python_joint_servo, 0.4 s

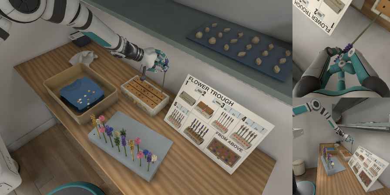R joints -11 56 83 76 -35 -135, 843 10 301, 73 -43 -53, 53 85 5, 19, tips 0 -9 146, -10 3 116, 12 18 146, -12 18 146, 20 7 91. Torso joints 885. Base. Camera 294 -403 847, 47 46 -76, 72 -70 2
arm.servo_j([-0.192, 0.978, 1.454, 1.321, -0.615, -2.349])
arm.gripper.move(0.019)
arm.move_thumb(0.000, -0.009, 0.146)
arm.move_index(-0.010, 0.003, 0.116)
arm.move_middle(0.012, 0.018, 0.146)
arm.move_ring(-0.012, 0.018, 0.146)
arm.move_little(0.020, 0.007, 0.091)
torso.move(0.885)
base.move(0.000, 0.000, 0.000)

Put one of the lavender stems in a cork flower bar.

arm.servo_j([-0.192, 0.982, 1.456, 1.310, -0.617, -2.336])
arm.gripper.move(0.005)
arm.move_thumb(0.000, -0.004, 0.143)
arm.move_index(-0.013, 0.004, 0.112)
arm.move_middle(0.010, 0.014, 0.144)
arm.move_ring(-0.010, 0.015, 0.144)
arm.move_little(0.020, 0.007, 0.094)
